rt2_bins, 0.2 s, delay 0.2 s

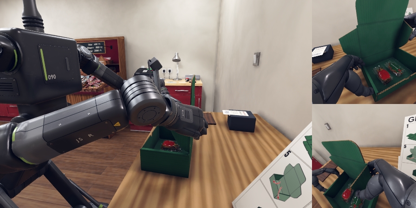R 568 -117 1009, -16 77 -61, 98 17 -4, 57, tips 14 7 124, 21 79 125, 4 79 125, -12 79 122, -26 82 111. L 517 95 932, 0 -55 -84, -98 16 -11, 74, tips 16 -2 124, 21 -92 125, 4 -91 125, -12 -91 121, -27 -92 108. Base. Camera 578 -570 1189, -19 95 -25, 98 19 -2

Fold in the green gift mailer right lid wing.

0 127 129 128 128 128 125 114 128 128 128 128 129 128 128 128 128 128 126 128 128 129 128 128 128 128 128 128 128 98 128 128 128 128 129 128 128 128 128 128 128 128 128 128 128 128 128 128
